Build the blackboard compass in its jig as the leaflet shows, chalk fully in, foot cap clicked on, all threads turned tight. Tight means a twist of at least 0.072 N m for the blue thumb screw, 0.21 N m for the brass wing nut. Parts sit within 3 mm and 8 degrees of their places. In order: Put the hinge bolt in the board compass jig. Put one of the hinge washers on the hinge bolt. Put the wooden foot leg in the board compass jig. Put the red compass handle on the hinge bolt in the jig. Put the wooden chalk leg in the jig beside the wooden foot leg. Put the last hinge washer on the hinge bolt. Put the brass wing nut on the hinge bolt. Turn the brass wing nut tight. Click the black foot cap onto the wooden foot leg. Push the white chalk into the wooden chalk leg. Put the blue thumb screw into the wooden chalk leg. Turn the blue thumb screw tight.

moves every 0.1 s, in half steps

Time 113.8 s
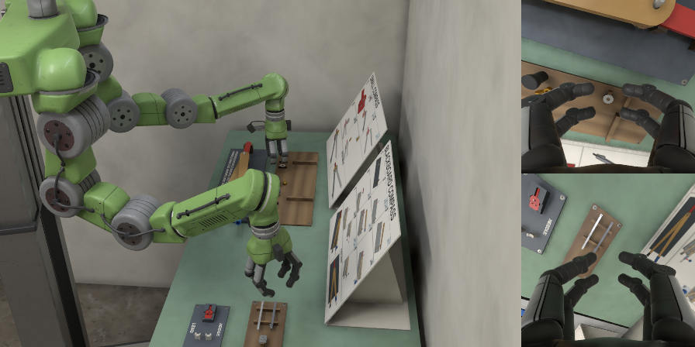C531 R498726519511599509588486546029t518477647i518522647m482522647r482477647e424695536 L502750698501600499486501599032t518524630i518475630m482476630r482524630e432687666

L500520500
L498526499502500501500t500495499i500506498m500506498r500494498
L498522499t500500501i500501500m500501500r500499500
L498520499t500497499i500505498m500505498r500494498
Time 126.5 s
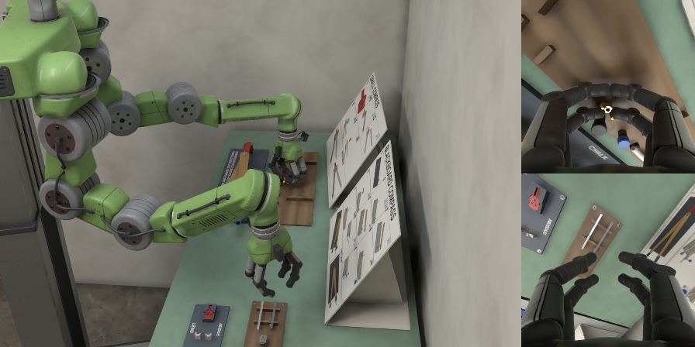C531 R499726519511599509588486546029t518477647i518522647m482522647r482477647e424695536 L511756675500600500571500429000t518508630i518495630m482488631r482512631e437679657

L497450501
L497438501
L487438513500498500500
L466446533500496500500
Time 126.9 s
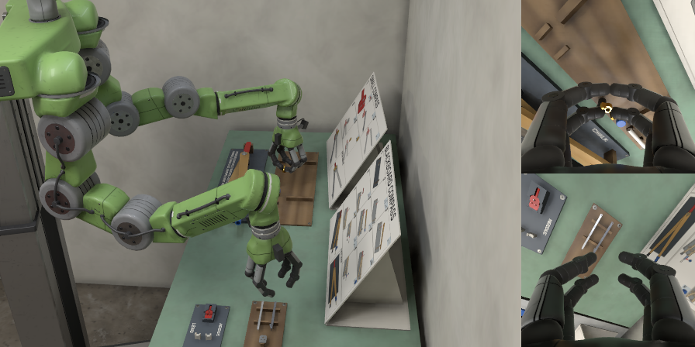C531 R499726519511599509588486546029t518477647i518522647m482522647r482477647e424695536 L510744676501600500571500429000t518508630i518495630m482489631r482512631e435674657

L441466554500494500500
L425484570499494502500
L418496580499492502500
L415500581499492502500
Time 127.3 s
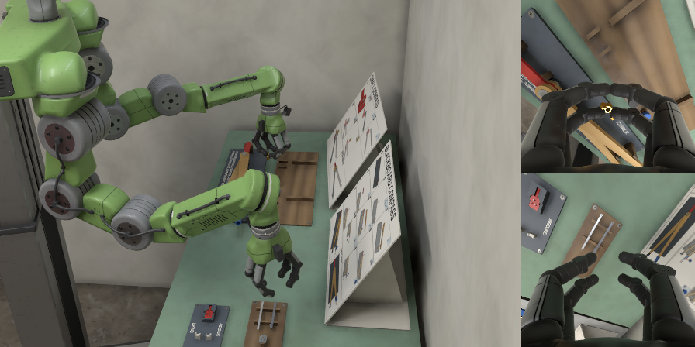C531 R498726519511599509588486546029t518477647i518522647m482522647r482477647e424695536 L497740689501600500574499433000t518508630i518495630m482489631r482512631e425674660

L418502580499492502500
L424502573499494502500
L437504559502494501500
L457510538
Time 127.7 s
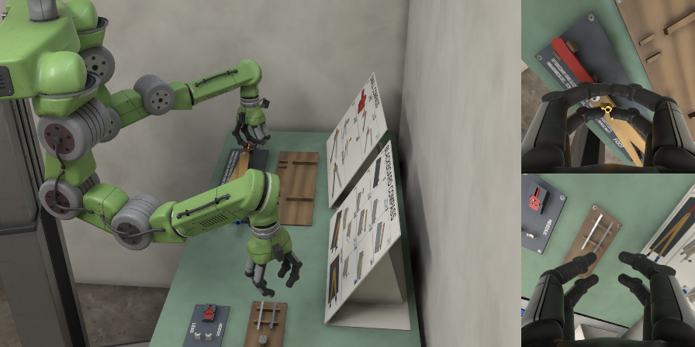C531 R498726519511599509588486546029t518477647i518522647m482522647r482477647e424695535 L482740704501600499577499437000t518508630i518495630m482489631r482512631e416675664

L476512519
L490506509
L496502501
L498500499
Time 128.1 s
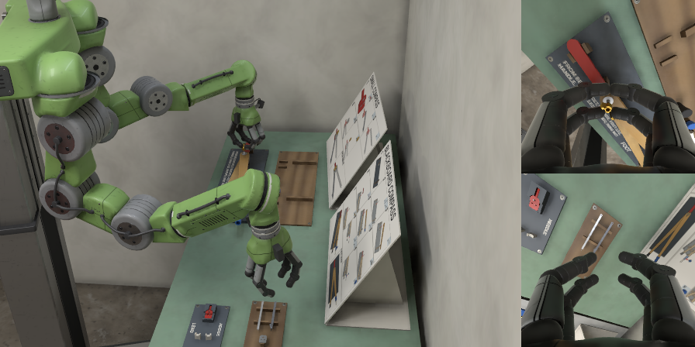C531 R499726519511599509588486546029t518477647i518522647m482522647r482477647e424695536 L479742707500600500578500437000t518508630i518495630m482489631r482512631e414676665

hold
L498498499500498500500
L496500501500488500500
L495500502498474499500e501510503
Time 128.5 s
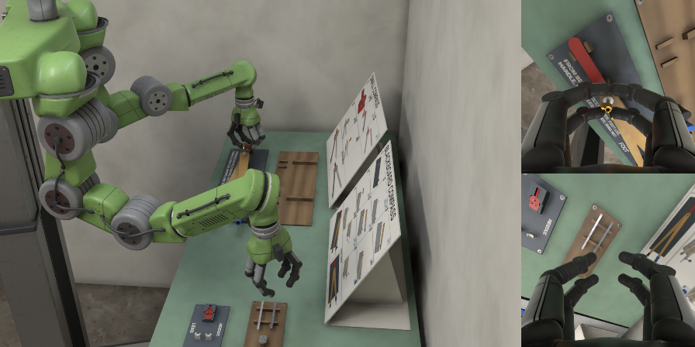C531 R499726519511599509588486546029t518477647i518522647m482522647r482477647e424695536 L479742707500600500581500441000t518508630i518495630m482489631r482512631e414676664

L494502504498464499500
L494502504500460500500
L495502502500466500500
L494506500500474500500
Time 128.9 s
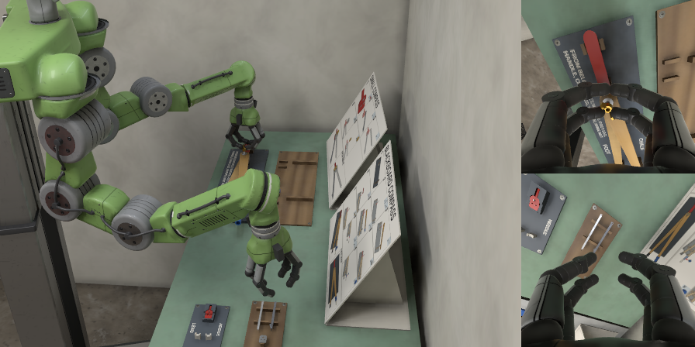C531 R499726519511599509588486546029t518477647i518522647m482522647r482477647e425696535 L478743708500600499593499463000t518508630i518495630m482489631r482512631e414677665

L496506501500486500500
L497506501500494500500
L498504499
L498502499
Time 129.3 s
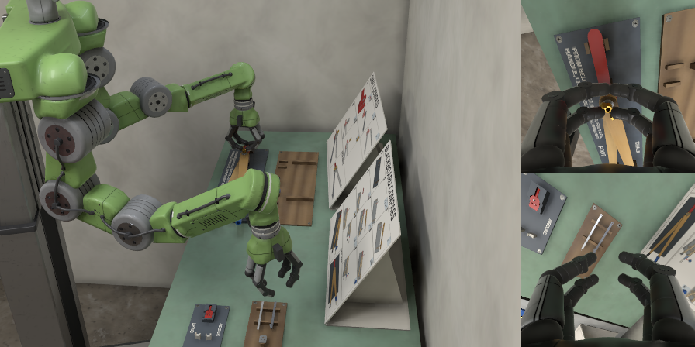C531 R499726519511599509588486546029t518477647i518522647m482522647r482477647e425696535 L478744708500600499595500468000t518508630i518495630m482489631r482512631e414677665

hold
hold
Re502498501 L504500495500546500500e504516499
L510500491501594498500
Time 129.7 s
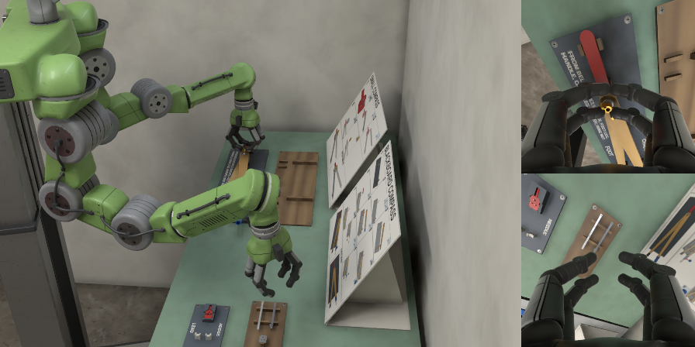C531 R498726519511599509588486546029t518477647i518522647m482522647r482477647e425695535 L479744707500600499586499449000t518508630i518495630m482489631r482512631e414678665

L513500487501618498500
L510500484500618500500
L506500483500618500500
L504500482501618498500
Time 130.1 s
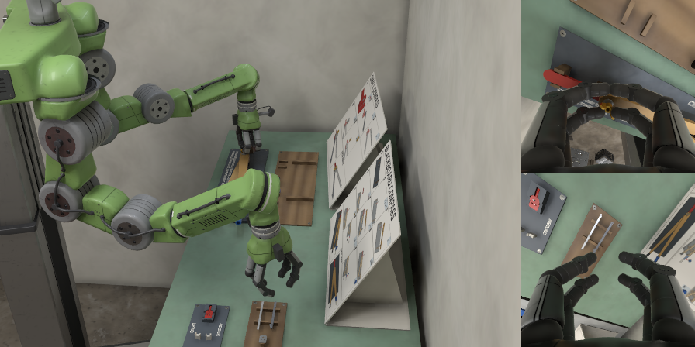C531 R499726519511599509588486546029t518477647i518522647m482522647r482477647e424695536 L481744704500600500520500402000t518508630i518495630m482489631r482512631e415682664

L500500483501618498500
L496500482501618498500
L491500482500618500500
L488500485500618500500
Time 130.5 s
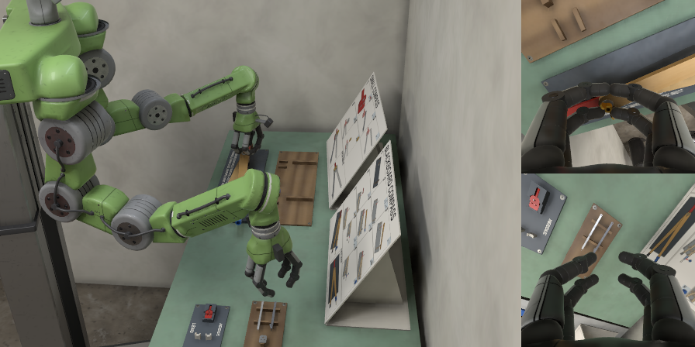C531 R499726519511599509588486546029t518477647i518522647m482522647r482477647e424695536 L480744701500600500440500420000t518508630i518495630m482489631r482512631e413686662

L486500487500618500500
L482500490500618500500
L481502494500618500500
L480502497500618500500
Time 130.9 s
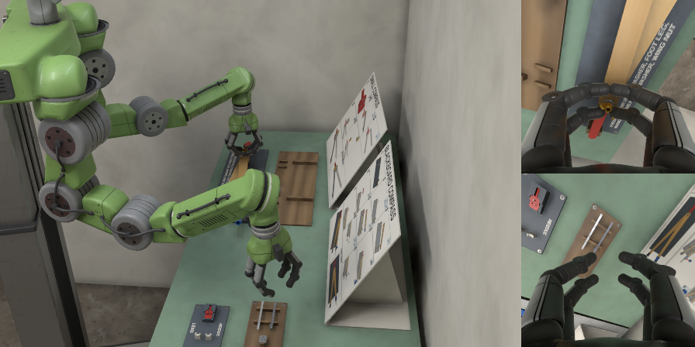C531 R498726519511599509588486546029t518477647i518522647m482522647r482477647e424695536 L477744699501600500400501491000t518508630i518495630m482489631r482512631e411690660

L480502502500618500500
L481500506499618502500
L482500509499618502500
L483502511500618500500
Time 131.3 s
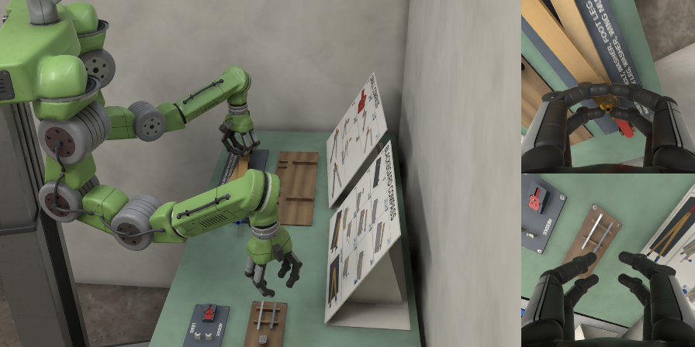C531 R499726519511599509588486546029t518477647i518522647m482522647r482477647e424695535 L473744700501600500427501568000t518508630i518495630m482489631r482512631e409694660

L487502514500618500500
L490502516500618500500
L494500517500618500500
L498502518500618500500
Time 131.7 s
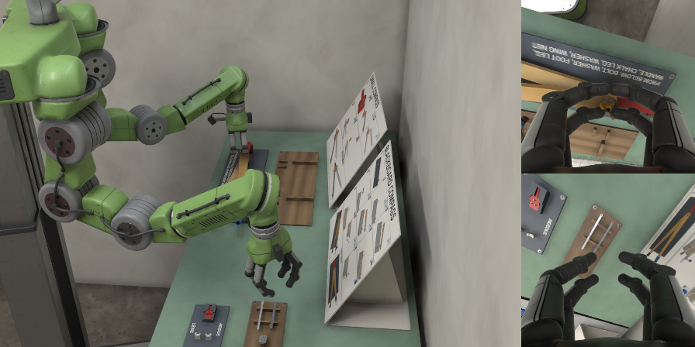C531 R498726519511599509588486546029t518477647i518522647m482522647r482477647e424695536 L472744704501600499501501600000t518508630i518495630m482488631r482512630e409697661

L502502520502618501500
L505500516503618499500
L507500515501618498500
L511500512500618500500
